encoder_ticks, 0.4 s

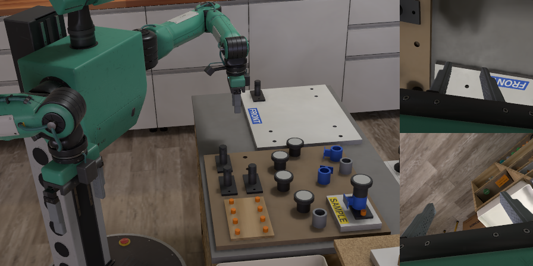R joints 7 111 7 109 114 -96 21, 424 -511 331, 0 0 -100, 0 100 0, 110. L joints 87 86 -86 139 -90 91 -96, 358 364 141, 0 0 -100, -52 86 0, 48. Torso joints 547. Base. Camera 1037 -1128 942, -42 77 -48, 89 46 -5
2129,3306,2130,3292,3348,952,2284,110,3035,3026,1068,3629,1029,3079,958,48,547,0,0,2048

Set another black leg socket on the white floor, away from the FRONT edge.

2130,3305,2129,3293,3347,952,2284,110,3070,2819,1018,3635,1024,3063,1176,48,548,0,0,2048
